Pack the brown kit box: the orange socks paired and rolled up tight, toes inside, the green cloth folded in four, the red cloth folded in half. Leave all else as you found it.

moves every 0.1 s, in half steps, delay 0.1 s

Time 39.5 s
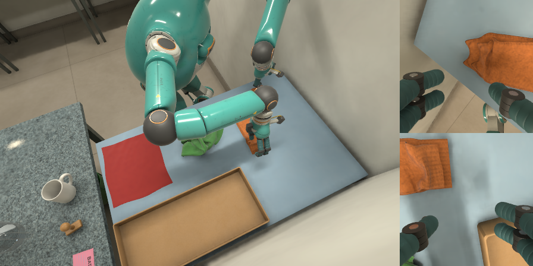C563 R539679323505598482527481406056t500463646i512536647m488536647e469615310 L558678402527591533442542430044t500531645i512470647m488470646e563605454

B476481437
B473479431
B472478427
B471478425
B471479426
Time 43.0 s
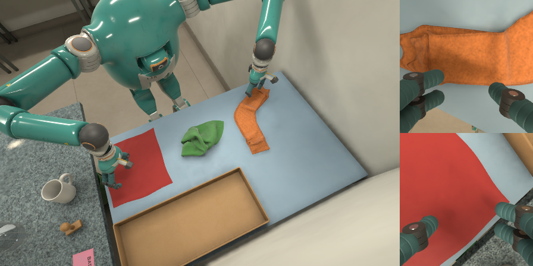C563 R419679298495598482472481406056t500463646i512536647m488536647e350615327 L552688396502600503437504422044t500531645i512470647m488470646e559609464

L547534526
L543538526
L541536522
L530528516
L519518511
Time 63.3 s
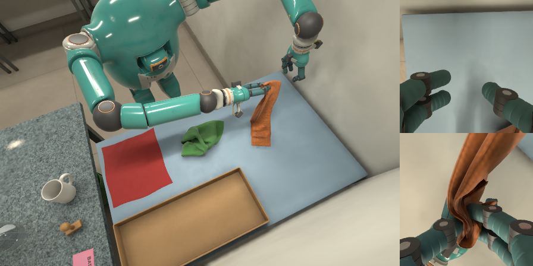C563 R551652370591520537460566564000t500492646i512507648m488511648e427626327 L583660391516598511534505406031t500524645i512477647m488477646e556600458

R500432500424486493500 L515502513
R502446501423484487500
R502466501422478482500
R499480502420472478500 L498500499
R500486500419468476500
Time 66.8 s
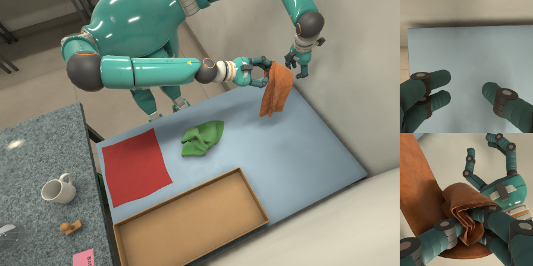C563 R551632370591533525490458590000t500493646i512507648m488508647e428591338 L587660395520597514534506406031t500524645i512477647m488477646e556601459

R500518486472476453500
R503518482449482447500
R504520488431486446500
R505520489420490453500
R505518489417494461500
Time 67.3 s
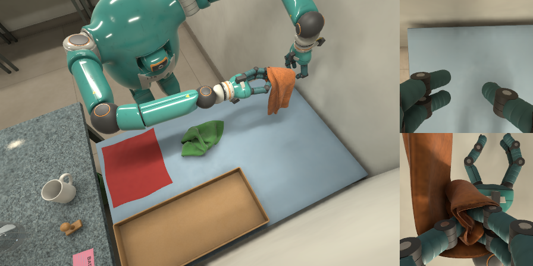C563 R552636367593505536464511593000t500493646i512507648m488508647e425627326 L587660395520597514534506406031t500524645i512477647m488477646e556601459

R504518491416496463500
R504518491417496465500
R504516491416498467500
R503516492414500469500
R504516491415500471500
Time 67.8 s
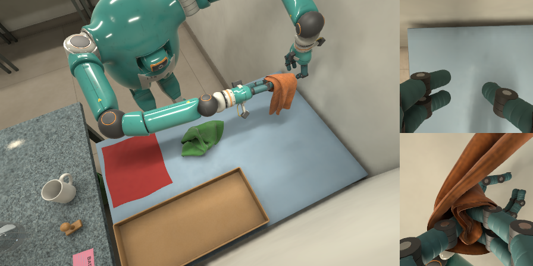C563 R553641365593503536478583551000t500493646i512507648m488508647e425637327 L587660395520597514534506406031t500524645i512477647m488477646e556601459

R504514491415500471500
R504514491415498471500
R503516492415498471500
R503514492414498473500
R503512492421498476500
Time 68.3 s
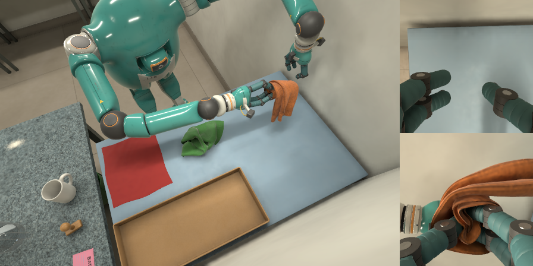C563 R554645362594505534504596474000t500493646i512507648m488508647e426640327 L587660395520597514534506406031t500524645i512477647m488477646e556601459

R505510493440498482500
R502508497462498488500
R501502498483498496500
R500500500496500499500
hold
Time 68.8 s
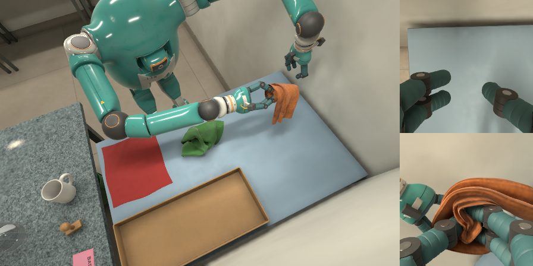C563 R555647361594507533516577438000t500493646i512507648m488508647e426641328 L587660395520597514534506406031t500524645i512477647m488477646e556601459

hold
hold
hold
hold
hold
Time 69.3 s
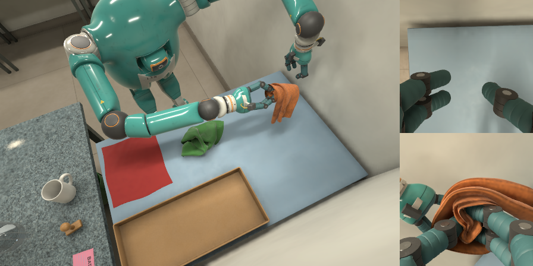C563 R555647361594507533515577438000t500493646i512507648m488508647e426640328 L587660395520597514534506406031t500524645i512477647m488477646e556601459

hold
hold
hold
hold
hold
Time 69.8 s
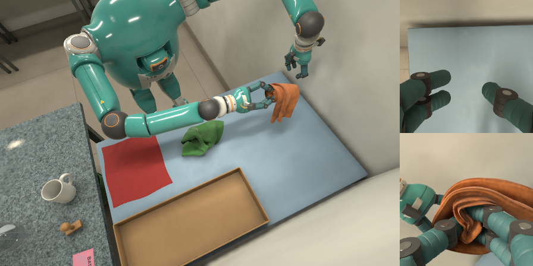C563 R555647361594507533515577438000t500493646i512507648m488508647e426640328 L587660395520597514534506406031t500524645i512477647m488477646e556601459

hold
hold
hold
hold
hold
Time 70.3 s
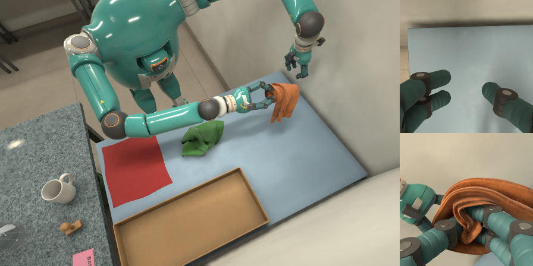C563 R555647361594507533515577438000t500493646i512507648m488508647e426640328 L587660395520597514534506406031t500524645i512477647m488477646e556601459

hold
hold
hold
hold
hold
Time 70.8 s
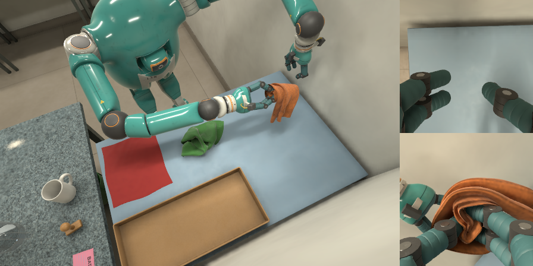C563 R555647361594507533515577438000t500493646i512507648m488508647e426640328 L587660395520597514534506406031t500524645i512477647m488477646e556601459

hold
R490504483496502499500
R479510468490508500500
R465518446483514503500
R454520430479518505500
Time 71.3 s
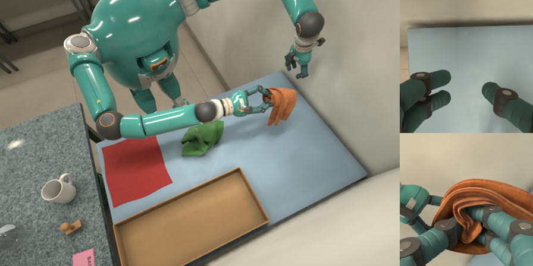C563 R552649356595509528513574434000t500493646i512507648m488508647e423638326 L587660395520597514534506406031t500524645i512477647m488477646e556601459

R449524420477520505500
R447524416475522504500
R447528416475522504500
R447528416474522506500
R447528419475520507500
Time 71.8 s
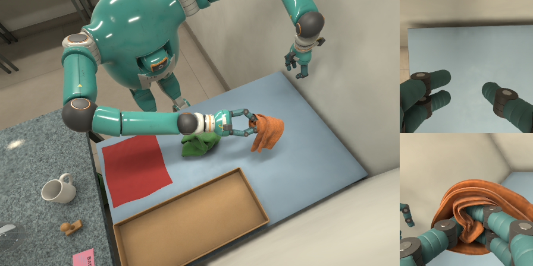C563 R537656333598517506495557418000t500493646i512507648m488508647e413615322 L587660395520597514534506406031t500524645i512477647m488477646e556601459

R447526419477520505500
R447528419475522504500
R449528420474522506500
R449528420474522506500
R449528420475522504500
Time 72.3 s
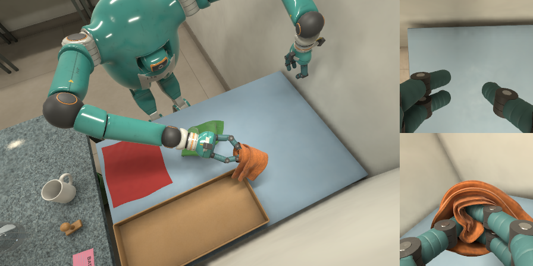C563 R523664310596521482475535410000t500493646i512507648m488508647e406608321 L587660395520597514534506406031t500524645i512477647m488477646e556601459

R452532422478520504500
R458536428481518506500e486520492
R473546444487512508500e497528493
R491554461494506508500e511534495
R504560471500504510500
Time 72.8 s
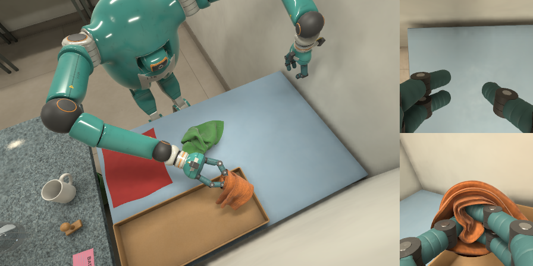C563 R512675291591521464460518410000t500493646i512507648m488508647e403612320 L587660395520597514534506406031t500524645i512477647m488477646e556601459

R510558473503502510500
R512550472503500507500
R515542469503500507500
R517536466503500507500
R517534463503500507500
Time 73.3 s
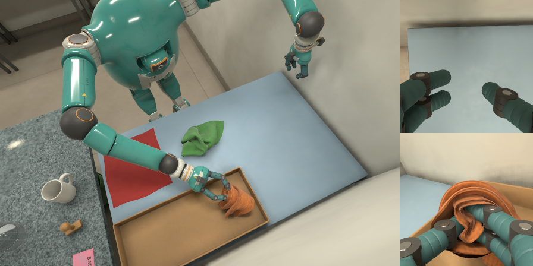C563 R516689283589529464458517411000t500493646i512507648m488508647e408622320 L587660395520597514534506406031t500524645i512477647m488477646e556601459

R515532464504500505500
R516528467502500504500
R513524468501500506500
R512520472
R511516471500502503500e520530509
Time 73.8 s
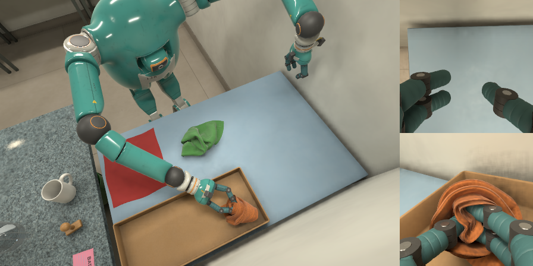C563 R520697274587534465458517411000t500493646i512507648m488508647e412634321 L587660395520597514534506406031t500524645i512477647m488477646e556601459

R511516474e525526513
R511512478500500503500
R506510485
R501506491
hold
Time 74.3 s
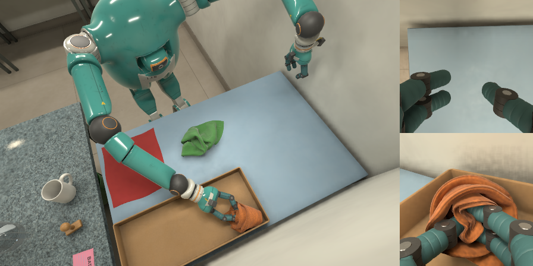C563 R522700268587536465457517411000t500493646i512507648m488508647e417640324 L587660395520597514534506406031t500524645i512477647m488477646e556601459

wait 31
Rt500518491i500483492m500487494
Rt500510494i500491494m500494496
Rt500495499i500504498m500505499
Rt500486500i500512499m500511500
Rt500485500i500513499m500512500
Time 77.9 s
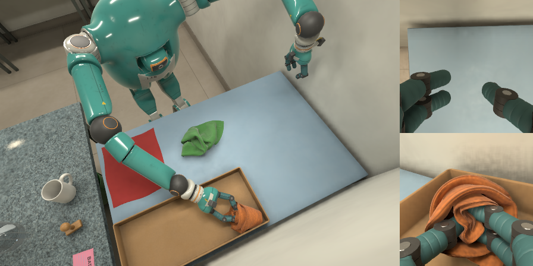C563 R522700268587536465457517411000t500492645i512509647m488509646e418640324 L587660395520597514534506406031t500524645i512477647m488477646e556601459

Rt500486501i500512500m500511501
Rt500495500i500505500m500505500
Rt500499500i500501500
Rt500501500
Rt500503499i500498499m500499500
Rt500506498i500496499m500496499
R499502502t500506498i500495499m500495499
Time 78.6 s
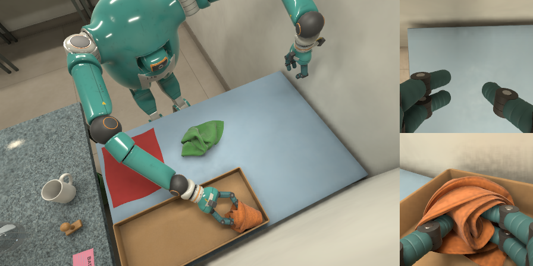C563 R522700268587536465457516411024t500479645i512520646m488520646e418640324 L587660395520597514534506406031t500524645i512477647m488477646e556601459

hold
Rt500502500i500498500m500498500
R500500500t500500501
R500502500t500499501i500501501m500501501
R497502500
R496500502502500504500
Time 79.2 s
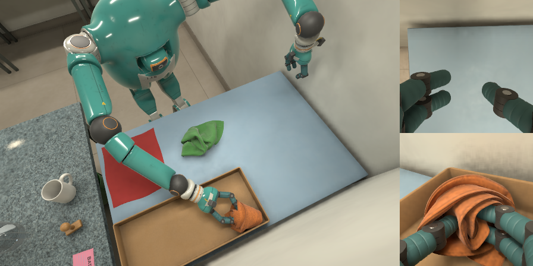C563 R522701268587536465457516411016t500483644i512517646m488517646e418641324 L587660395520597514534506406031t500524645i512477647m488477646e556601459

R492496504503500507500t500499501
R487490505505500511500
R481490506507500515500
R479486509507500517500
R477488511507500517500e475470490
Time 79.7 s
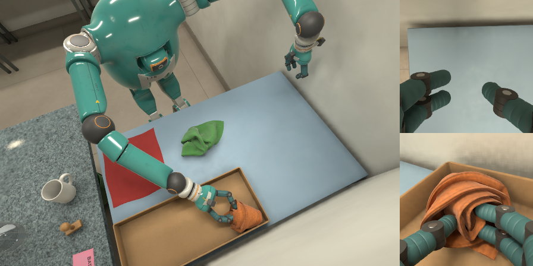C563 R518699270583545467456516412018t500482645i512517646m488517646e415635322 L587660395520597514534506406031t500524645i512477647m488477646e556601459

R479486509507500517500e466488488
R480486508507500517500e470490491
R481482509507500517500t500496500i500503500m500503500e480482493
R484480508507500515500e488478496
R488486506506500512500
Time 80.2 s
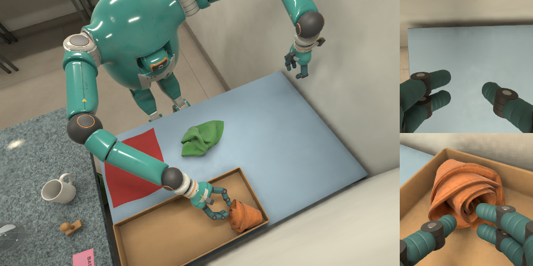C563 R513695272574560470453514413021t500481645i512518646m488518646e408630319 L587660395520597514534506406031t500524645i512477647m488477646e556601459

R494492505504500508500
R496496502
hold
hold
hold
R493496503502500501500
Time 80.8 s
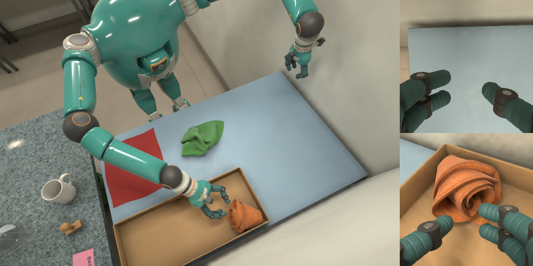C563 R511694273571564471452514413025t500478645i512520646m488520646e407627319 L587660395520597514534506406031t500524645i512477647m488477646e556600459

R485488507506500502500
R474478509512502501500
R466468513520506499500
R462460515530510499500
R462456515538516498500
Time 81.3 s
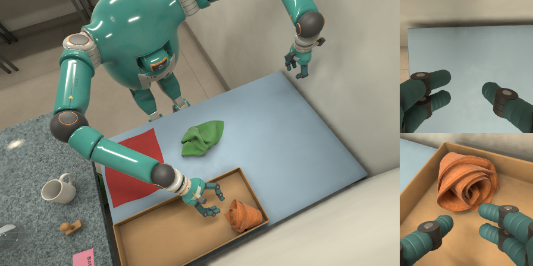C563 R505688275570568477449524417025t500478645i512520646m488520646e401623318 L587660395520597514534506406031t500524645i512477647m488477646e556600459

R462454515544520497500
R465454515544520497500
R472464512536516498500
R480478508524510497500
R490488503511506498500
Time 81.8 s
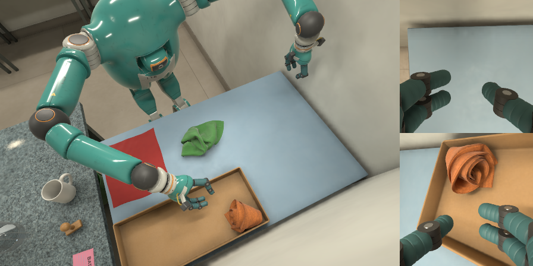C563 R496677279569572490438551440025t500478645i512520646m488520646e391618317 L587660395520597514534506406031t500524645i512477647m488477646e556600459

hold
hold
hold
B501499496
B503497485
B505494469
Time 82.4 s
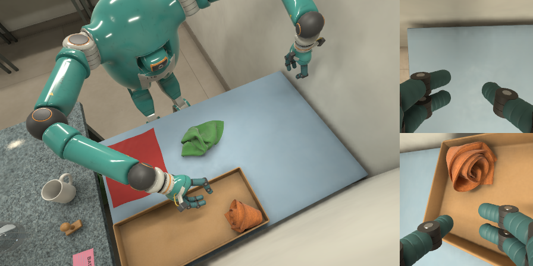C563 R494676279569572491437553443025t500478645i512520646m488520646e389618317 L587660394520597514534506406031t500524645i512477647m488477646e556600459

B508491453
B510489442
B511488435
B511488433
B510488435
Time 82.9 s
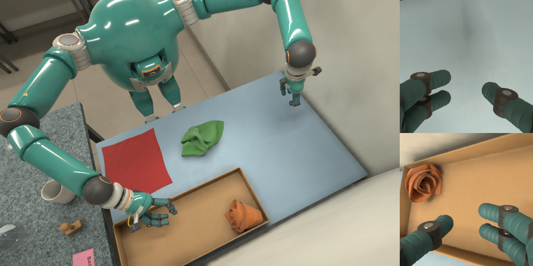C563 R461676262566572479428553455025t500478645i512520646m488520646e364618319 L572660358522597510516507402031t500524645i512477647m488477646e554600428

B509489442
B508491452
B506494466
B503497483
hold
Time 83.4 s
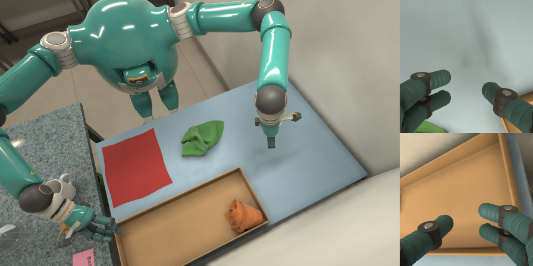C563 R420676251561572466421553471025t500478645i512520646m488520646e337618326 L549660323524597506496507400031t500524645i512477647m488477646e545600394

hold
hold
hold
R500502502t500499500i500502500m500501500 L498500500t500501500i500499500m500499500
R509502516502502498500t500494500i500506500m500506500 L494504507500504500500t500502500i500498500m500498500
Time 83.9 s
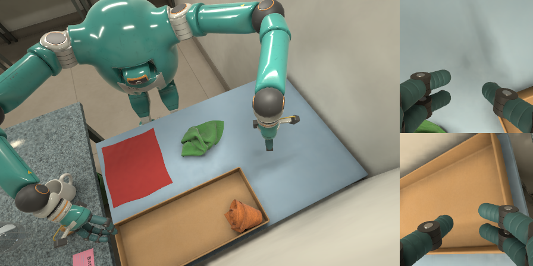C563 R419676251560572465420553471025t500478645i512520646m488520646e336618327 L549660322524597505496506400031t500524645i512477647m488477646e545600394

R517502535504504499500 L486508515502508502500
R528506560508506500500t500496500 L478514526501514504500
R535510580511510498500 L470518532501520506500
R543510592513512497500 L465522537503522507500
R543510592513510497500 L463522537503524507500
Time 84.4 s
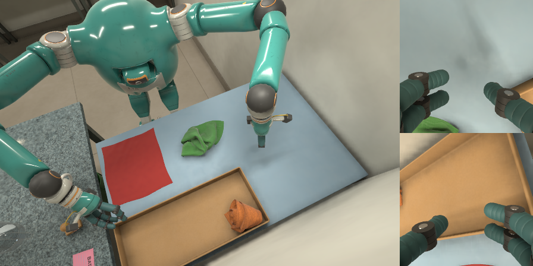C563 R425678263559573466419555478036t500473645i512526647m488526646e335612328 L544663327522598503485507401034t500526645i512475647m488475646e548601398

R543512592515510499500 L463522537503524507500
R545512592515512499500e530456503 L463520537503522507500
R544512594513512497500 L463522537503522507500
R542512594513512497500 L465522537502522509500
R543510592515512497500 L465520535502522509500
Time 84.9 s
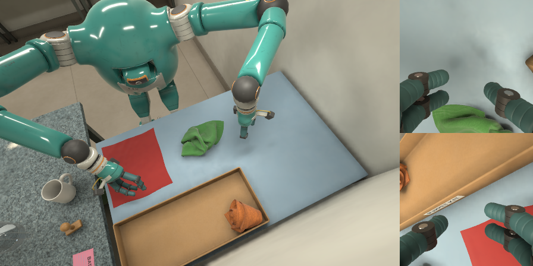C563 R437681289557576470419558493036t500473645i512526647m488526646e340601329 L533669337516599501463507407034t500526645i512475647m488475646e551603406

R543512592515512499500 L463522535503524507500e506498520
R545512592513510499500 L463522537503524507500
R545512592513510497500 L465522537503522507500
R542514594515512497500e545524483 L465522537503522507500
R543512592513512497500e555516486 L463520535503522507500
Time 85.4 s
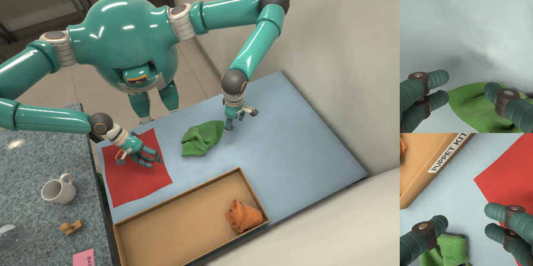C563 R448684315556578473420560509036t500473645i512526647m488526646e348605325 L523675348510599500444506418034t500526645i512475647m488475646e553603412

R543512592513510497500 L463522537503522507500
R543510592513510497500 L465522537503522507500
R541516589513510499500 L465524535503522507500
R540518579511510498500e575526496 L469524530503520507500
R535530553508506500500 L479530522503514505500
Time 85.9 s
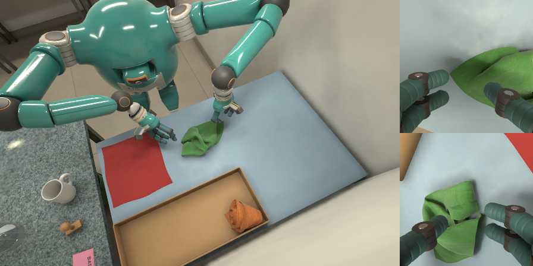C563 R460687340555580477423560524036t500473645i512526647m488526646e365612322 L513681358505600501427504432034t500526645i512475647m488475646e555605415

R529540527506504499500 L487534513502508502500
R521550507 L495538505
R517550496 L498536502500502502500
R512542494e513528499 L500528500
R509528496 L500520500500500500500
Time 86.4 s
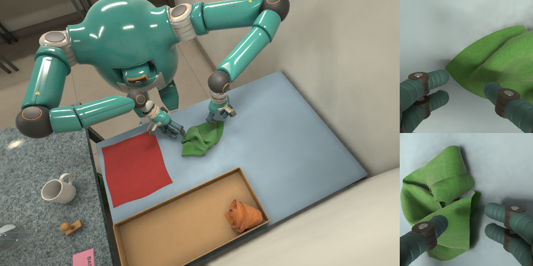C563 R467698347555581479425559530036t500473645i512526647m488526646e376623322 L509690361502600502422503438034t500526645i512475647m488475646e555607414

R505514497
hold
hold
hold
R508502500 L497508497
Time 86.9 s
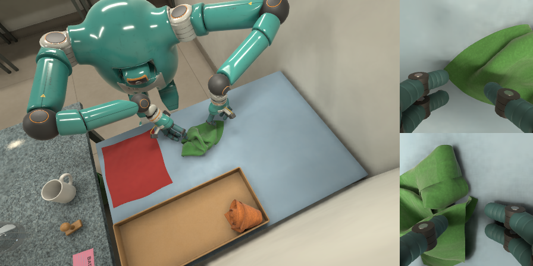C563 R468702347555581479425559530036t500473645i512526647m488526646e378626322 L509693361502600502422503438034t500526645i512475647m488475646e555608413

R519504498 L495518497e495498485
R528504494 L493524496
R533502491498498500500 L493526496
R531502491 L496526499
R527502490500500500500 L500522500
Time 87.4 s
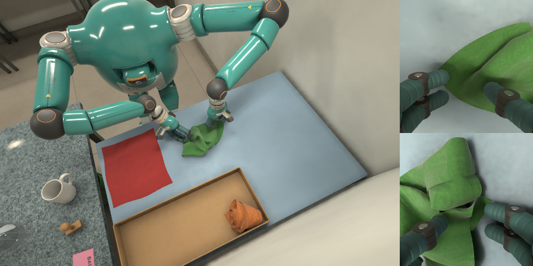C563 R475703345555581479425559529036t500473645i512526646m488526646e382627322 L508698360502600502422503438034t500526645i512475647m488475646e554609409

R527500490 L500518500
R525500489m500501501 L500518500
R520500492e517494506 L500514500
R513500495 L500510500
R507502495
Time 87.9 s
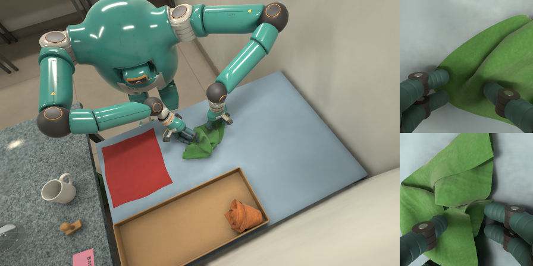C563 R481702343555581479424559529036t500473645i512526646m488526647e387626324 L508703360502600502422503438034t500526645i512475647m488475646e554611407

hold
hold
Rt500503500i500497500m500497500 L500506500
Rt500505500i500496500m500495500 L500512500
Ri500496500 L500512500
Rt500505500i500496500m500495500 L500506500
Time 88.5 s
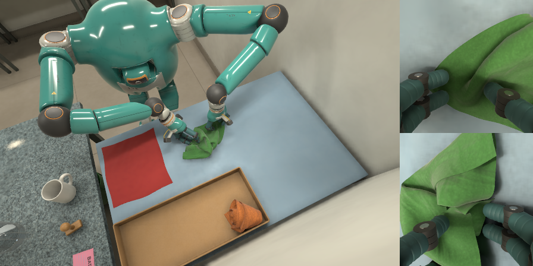C563 R481703343555581479424559529031t500475645i512524646m488523647e388626324 L508705360502600502422503438034t500526645i512475647m488475646e554612406

R500500500t500505500i500496500m500495500
Rt500505500i500496500m500495500
Rt500505500i500496500m500495500
Rt500505500i500496500m500495500
Rt500505500i500496500m500495500
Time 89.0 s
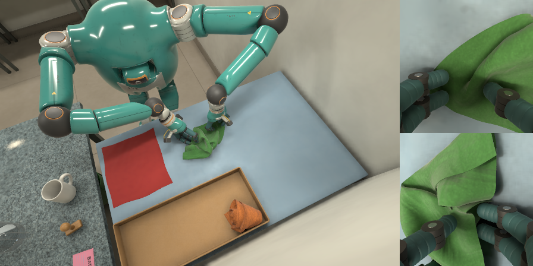C563 R481703343555581479425559529018t500483645i512518646m488516647e388626324 L508705360502600501422502437034t500526645i512475647m488475646e554612406

Rt500505500i500496500m500495500 L502504500
Rt500505500i500495500m500495500 L502506500t500501501
Rt500505500m500495500
Rt500505500i500495500m500494500
Rt500505500i500495500m500494500 Lt500502501
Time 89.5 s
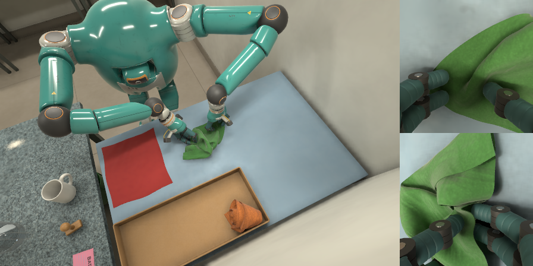C563 R481703343555581479425559529004t500490646i512512647m488510647e388626324 L508705360502600501422502438033t500525645i512475647m488475646e554612406

Rt500505500i500495500m500494500
Rt500506500i500495500m500493499
Rt500507499i500494500
Rt500502498i500493499 Lt500501501i500501500
Ri500492499m500496498 Lt500496500i500505500m500504500
Rt500509496i500495497m500492496 Lt500495500
Rt500516493i500491495m500489494 Lt500495500i500505500m500504500
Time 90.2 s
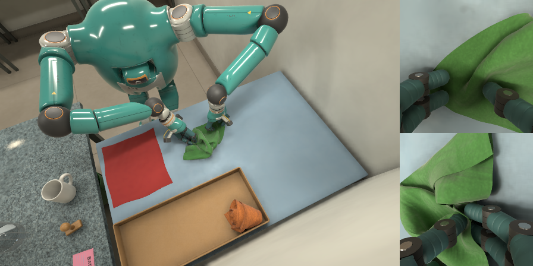C563 R481703343555581479425559529000t500492647i512505648m488505648e388626324 L508705360501600501422502438032t500525645i512476647m488475646e554612406

Rt500522490i500487493m500484492 Lt500496500i500505500m500504500
Rt500522489i500486493m500483492 L502506502t500496500i500505500m500504500
Lt500496500i500505500m500504500
L502506502i500505500m500504500
Lt500497501i500505500m500504500
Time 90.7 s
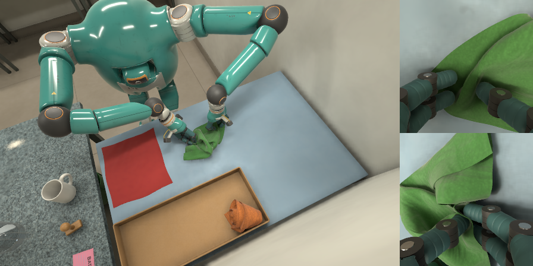C563 R481703343555581479425559529000t500494646i512506647m488505648e388626324 L508705360502600501422502438018t500517645i512483647m488482646e554612406

L502506502t500497501i500505500m500504500
Lt500497501i500505500m500505500
Lt500496501i500505500m500505500
Lt500496501i500505500m500505500
Lt500496500i500505500m500505500
